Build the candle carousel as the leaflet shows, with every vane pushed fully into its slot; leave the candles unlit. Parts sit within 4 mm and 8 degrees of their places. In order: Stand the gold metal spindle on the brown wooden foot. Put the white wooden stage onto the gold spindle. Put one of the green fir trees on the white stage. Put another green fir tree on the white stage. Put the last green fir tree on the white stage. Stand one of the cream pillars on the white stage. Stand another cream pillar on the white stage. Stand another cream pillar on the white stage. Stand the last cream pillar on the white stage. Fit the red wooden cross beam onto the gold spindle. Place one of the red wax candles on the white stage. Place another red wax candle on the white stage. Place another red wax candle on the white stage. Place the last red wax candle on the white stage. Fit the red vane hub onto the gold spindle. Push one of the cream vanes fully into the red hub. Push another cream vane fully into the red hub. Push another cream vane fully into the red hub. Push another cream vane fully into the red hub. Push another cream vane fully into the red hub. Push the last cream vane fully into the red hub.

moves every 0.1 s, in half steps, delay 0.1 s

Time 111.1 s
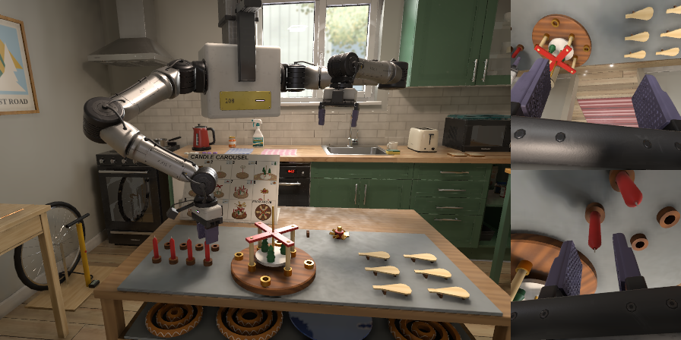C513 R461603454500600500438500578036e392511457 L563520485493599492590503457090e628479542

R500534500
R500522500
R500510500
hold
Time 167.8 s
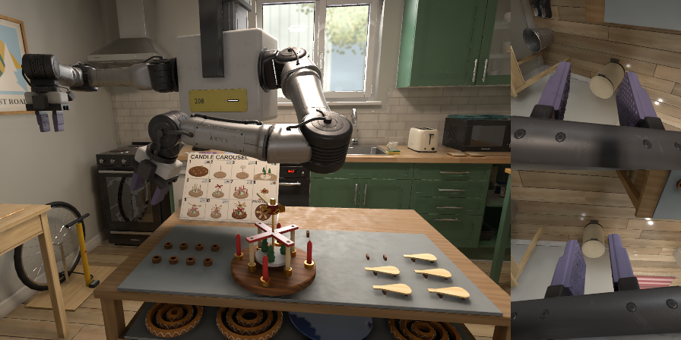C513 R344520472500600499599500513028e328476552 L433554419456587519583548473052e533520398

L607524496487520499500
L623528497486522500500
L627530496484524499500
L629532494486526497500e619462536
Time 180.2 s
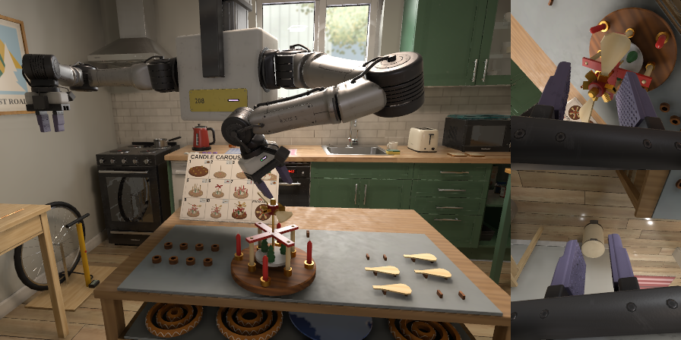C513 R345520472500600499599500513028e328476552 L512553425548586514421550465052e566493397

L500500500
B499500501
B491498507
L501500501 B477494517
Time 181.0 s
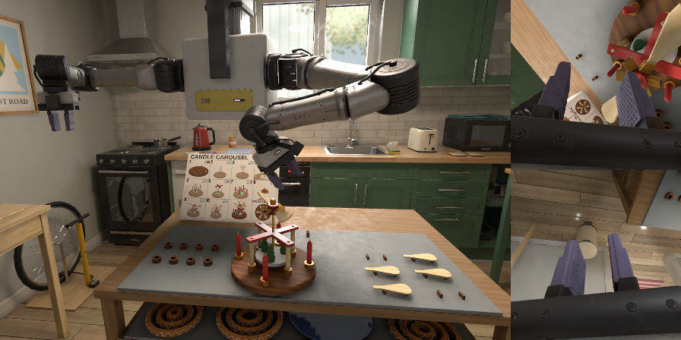C513 R351520478500600500597500522028e327476556 L522553447547586519424550458052e576493420

B456493532
B468496524
B483499513
hold
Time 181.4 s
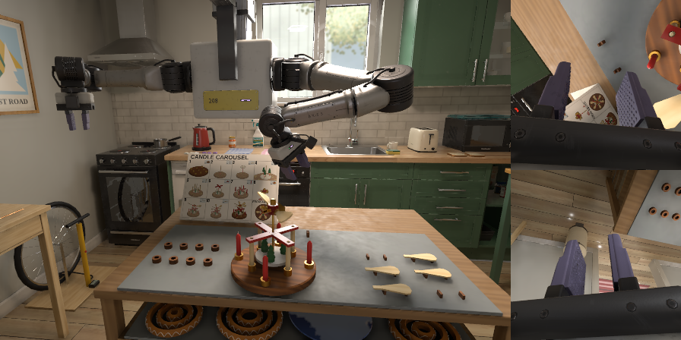C513 R358520485500600500595500531028e327476561 L531553469545586523428550451052e589493450

hold
hold
hold
hold
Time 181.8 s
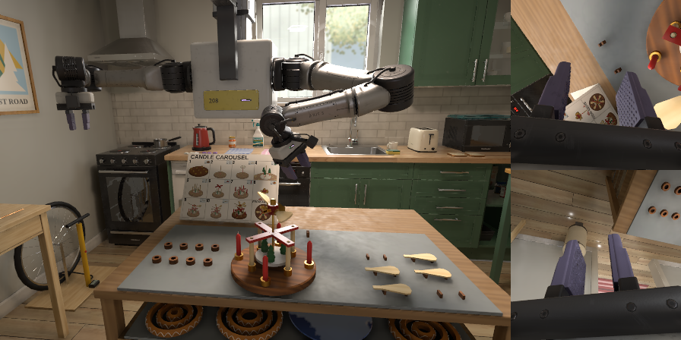C513 R358520485500600499595500531028e327476561 L531553469545586523429550451052e589493451

hold
L511508489497496503510
L527516476492488506500
L545528460486480511500
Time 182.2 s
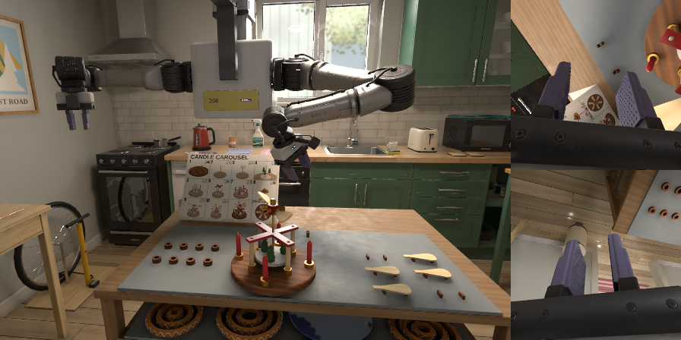C513 R358520485500600499595500531028e327476561 L533554467543587522429548449052e591492452

L557540444483474514500
L569548436482474516500
L574552430482474516500
L577556430485472516500
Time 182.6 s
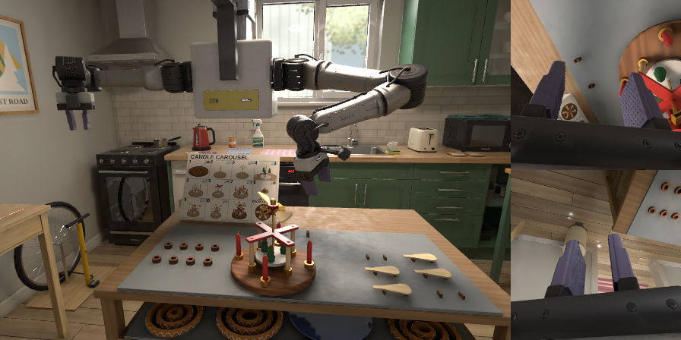C513 R358520485500600499595500531028e327476561 L546564454530594518436533431062e604491464

L576558431486470517500
L576560431486472517500
L576560431486472517500
L574562433489472517500
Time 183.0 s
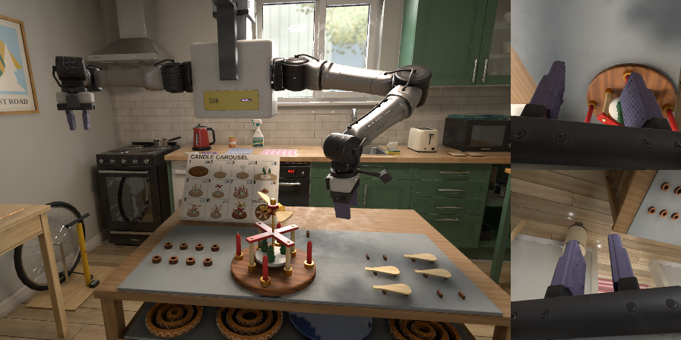C513 R358520485500600499595500531028e327476561 L563576439514598513450519416062e613491475

L573562434490472518500e501508504
L571564436490470518500e493514493
L569568436490470518500
L559576443492470520500
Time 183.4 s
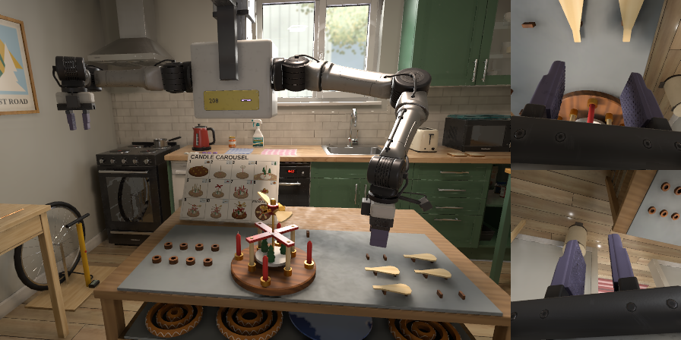C513 R358520485500600499595500531028e327476561 L579591425498600508468507405062e613493477

L546580453493472518500
L532570467496478516500
L517558480497484511500
L507548490
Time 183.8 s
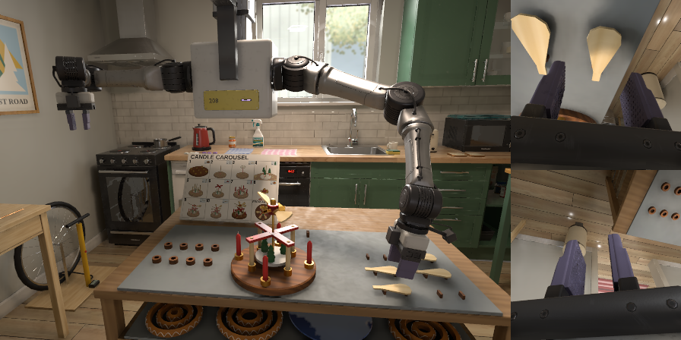C513 R358520485500600500595500531028e327476561 L589606416484599503486501401062e608503473

L501538496499498501500
L499522499
hold
hold
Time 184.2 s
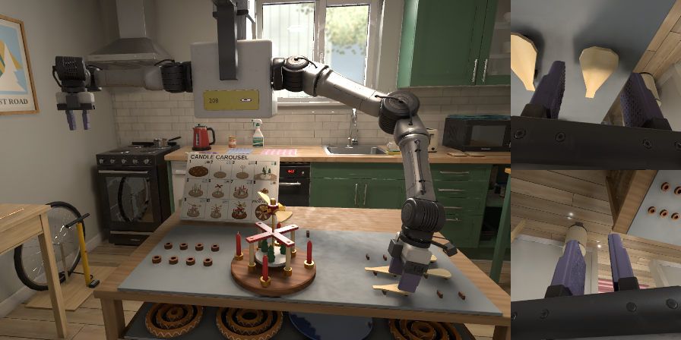C513 R358520485500600499595500531028e327476561 L589613415483598502488500401062e604510472

hold
L500500500
hold
hold
L499500499
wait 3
L500516500
L500530500
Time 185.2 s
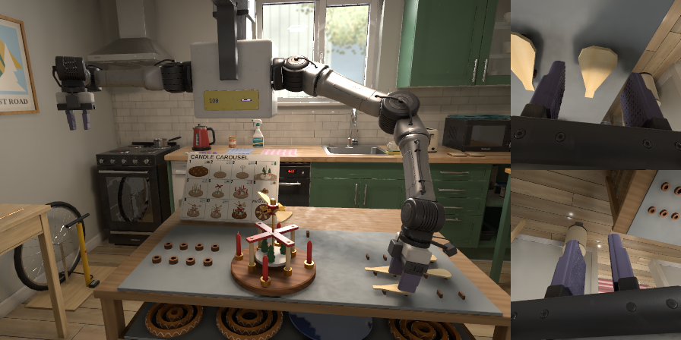C513 R358520485500600499595500531028e327476561 L589613415483598502488500401062e604510471

L499532501500498500500
L500522500
L501510499
L500504500
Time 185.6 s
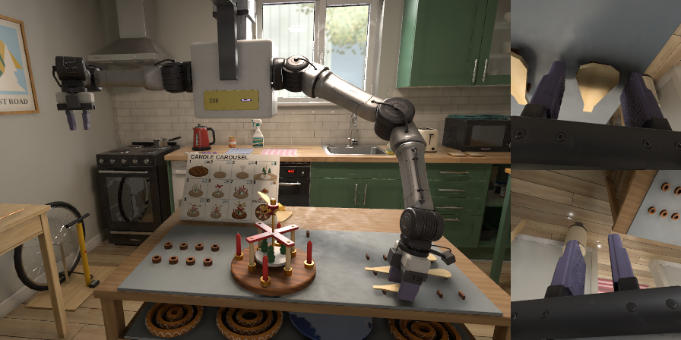C513 R358520485500600499595500531028e327476561 L589619415483598502489500401062e601514471

hold
L500500500500500500469
hold
hold
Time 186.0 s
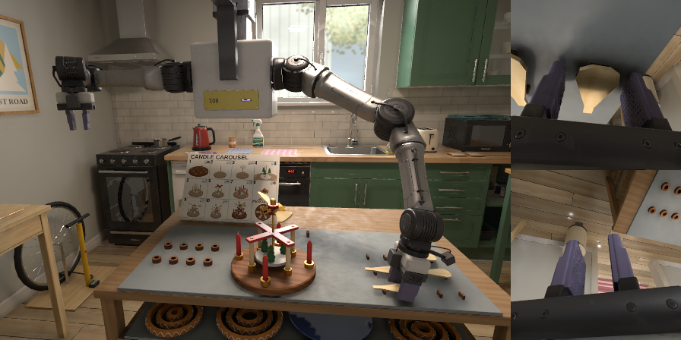C513 R358520485500600499595500531028e327476561 L589619415483598502489500401062e600515471

hold
hold
hold
hold
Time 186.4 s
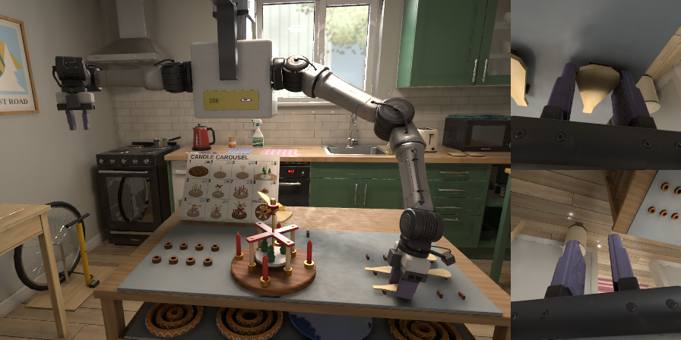C513 R358520485500600499595500531028e327476561 L589619415483598502489500401041e600515470

hold
L500486500
L499470499500502500500e516472498
L491452494499508499500
L477438489496516496500
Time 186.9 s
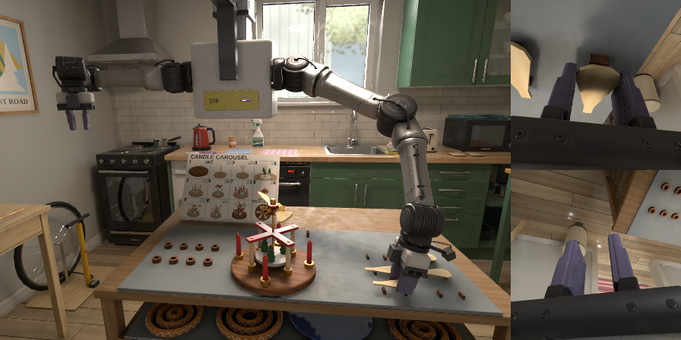C513 R358520485500600499595500531028e327476561 L589615415483599502487500401041e602512471

L450430479490534490500
L426424470483554486500
L412422464483562483500
L405426466486564480500
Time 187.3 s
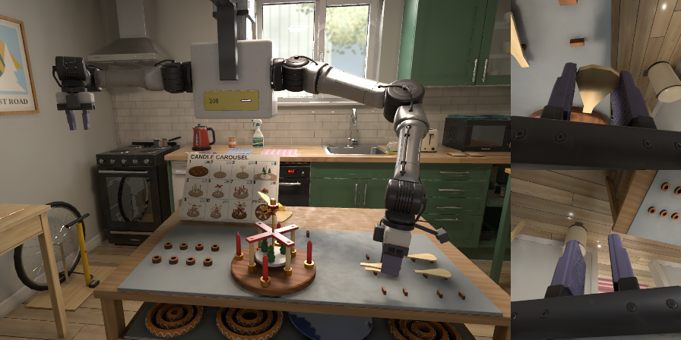C513 R358520485500600499595500531028e327476561 L576599409491600496457493410041e606502470

L395434470487560482500e473472459
L387442479488556480500
L382450486490556479500
L380458491493556479500
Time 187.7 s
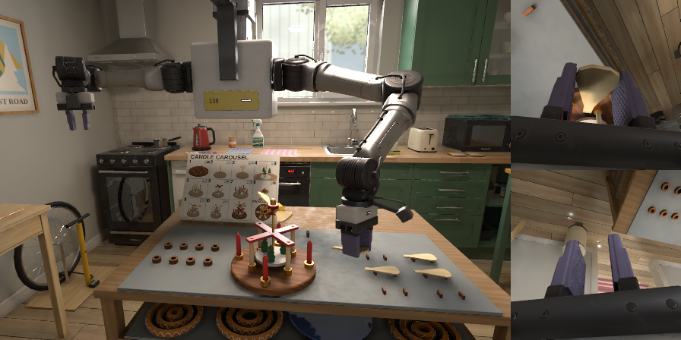C513 R358520485500600500595500531028e327476561 L553584404503599487421495439041e600496461

L378466496494554477500
L376470498497552477500e416490437
L373472501498550476500e405488437
L373474504498550476500e395492442
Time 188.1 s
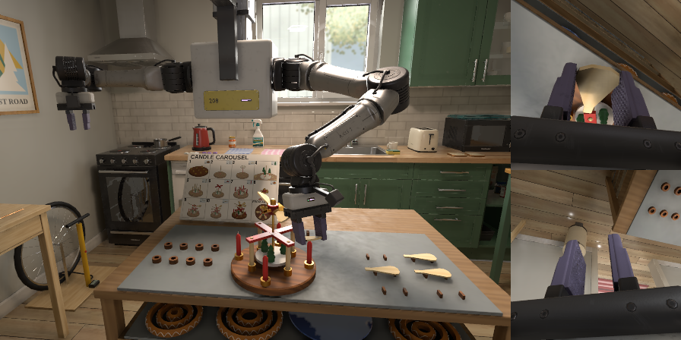C513 R358520485500600500595500531028e327476561 L526577403514597480403509476041e585494449

L376478513501554473500e391490449
L380478517503558469500e382484455
L389478534504558467500
L404482552507556467500
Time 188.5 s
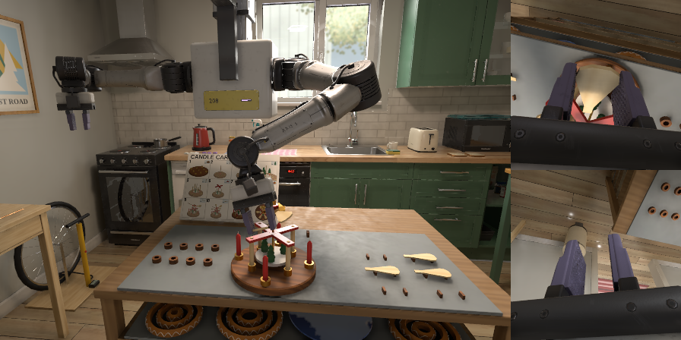C513 R358520485500600500595500531028e327476561 L498572406525593472406530518041e561492437

L444490566505550469500
L482498567505542472500
L505500552505528480500
L509502534504514490500
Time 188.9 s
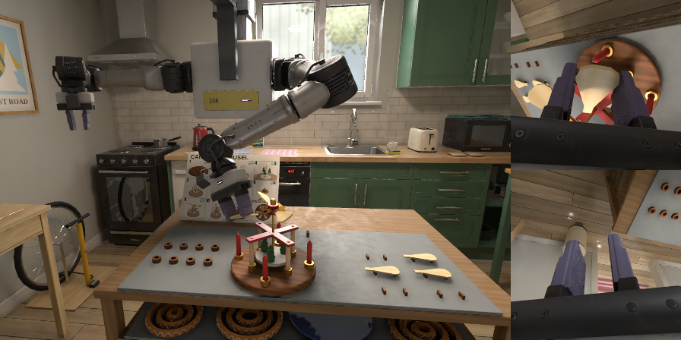C513 R358520485500600500595500531028e327476561 L488570420534587465427548550041e544489434

L513504524
L516506518
L510504510
hold
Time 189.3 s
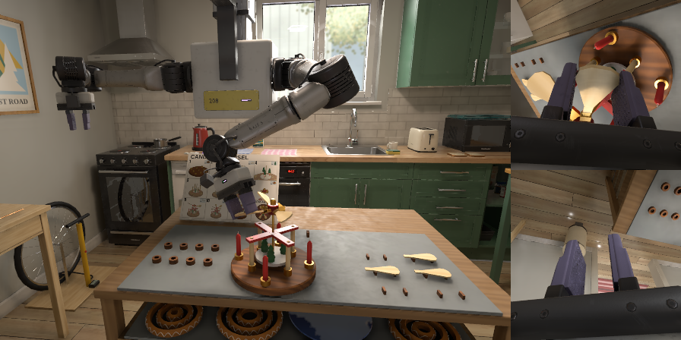C513 R358520485500600499595500531028e327476561 L491571425535587465431549553041e545489434

hold
L504500501499498501500
L507502504
L507502507
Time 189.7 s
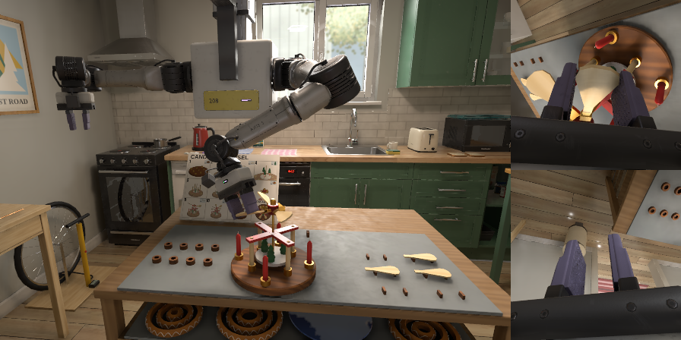C513 R358520485500600499595500531028e327476561 L492571425535587465430549552041e546489434

L506502506500498500500
L504502504
L506502506
L507502507
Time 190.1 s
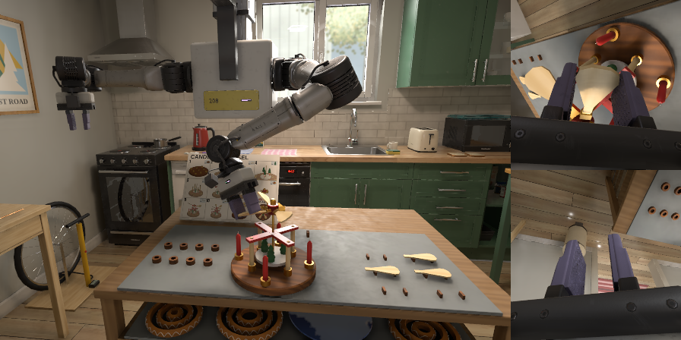C513 R358520485500600499595500531028e327476561 L493571426535587465429549551041e547490434

L509502508
L510502510
L510502510
L509502508
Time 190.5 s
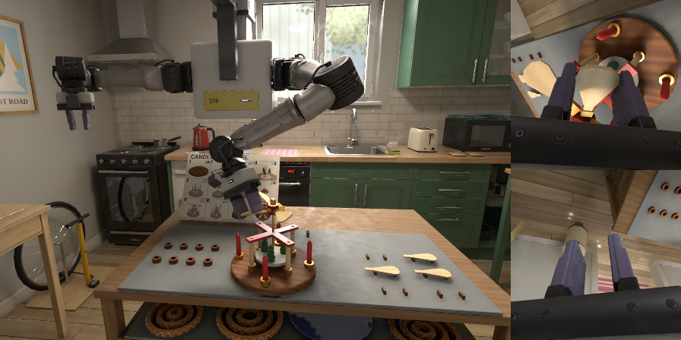C513 R358520485500600499595500531028e327476561 L495571428535587465429549551041e548490434

L509502508
L509502508
L509502508
L503500503
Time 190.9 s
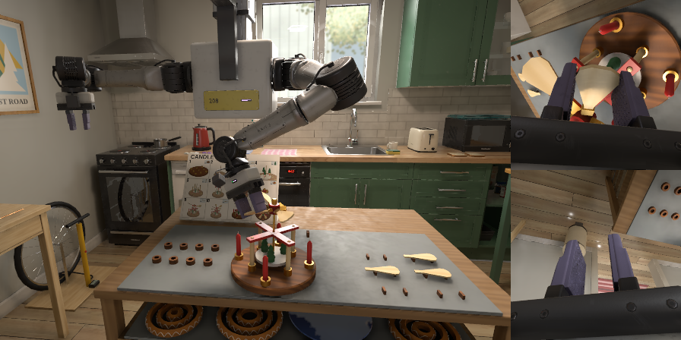C513 R358520485500600499595500531028e327476561 L497572430535587465429549551041e550490435

L497500497
L494502494
L494502494
L496500496
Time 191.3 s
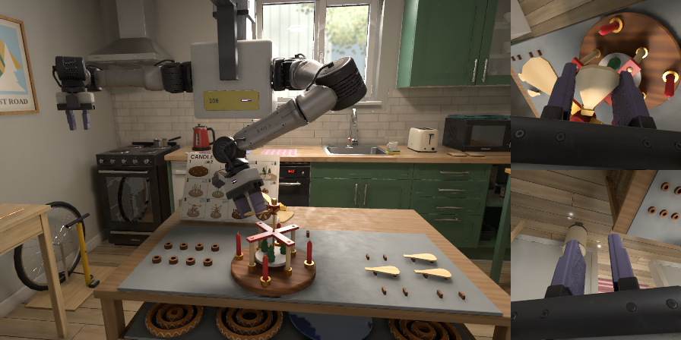C513 R358520485500600499595500531028e327476561 L496572430535587465429549551041e550490435

hold
hold
L500500500500500500511
hold
hold
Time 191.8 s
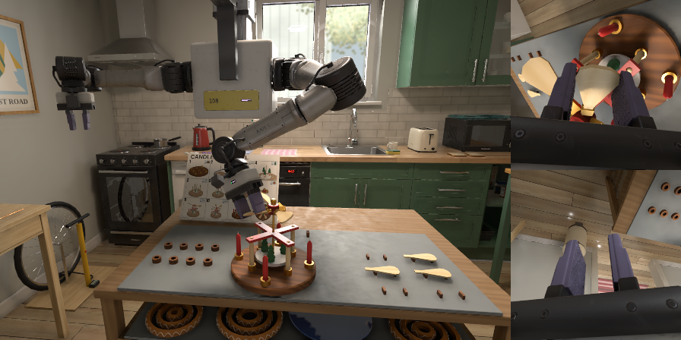C513 R358520485500600499595500531028e327476561 L496572429535587465429549551041e549490435

hold
hold
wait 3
L494482511
L493462521499498501510
